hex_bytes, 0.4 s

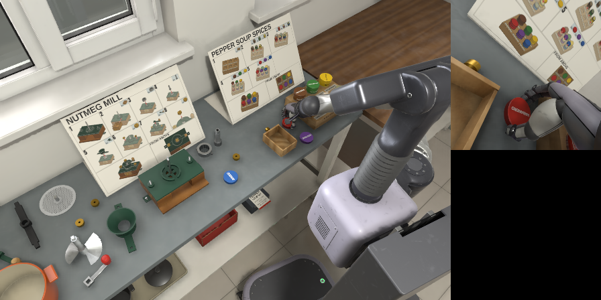R 256 1005 916, 0 100 0, -33 0 95, 48, tips 12 7 104, 20 68 106, 6 67 106, -9 34 55. Base. Camera 1019, 0 79 61, 100 0 0

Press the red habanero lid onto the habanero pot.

7FC7FD7CA800800800A3882B9AC75C7EF7267C77F475E7B57FD8017D3800800800
